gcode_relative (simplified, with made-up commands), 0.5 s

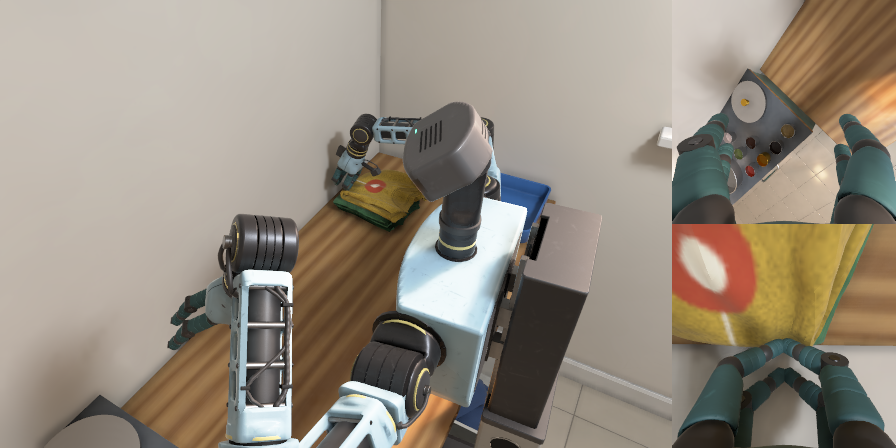R 524 -512 73, 34 -2 -94, 6 100 0, 0, tips 18 -6 129, 19 3 130, -19 5 130, -19 -4 130. L 298 311 401, 42 3 -91, -75 -56 -37, 112, tips 19 66 131, 19 -66 131, -19 -66 131, -19 67 131. Base. Camera -82 653 987, 37 -68 -63, -89 -45 -4

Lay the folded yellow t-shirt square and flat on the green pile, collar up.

T1 G91 G1 X-0.2 Y0.6 Z-5.6
T2 G91 G1 X-0.1 Y0.3 Z-0.1
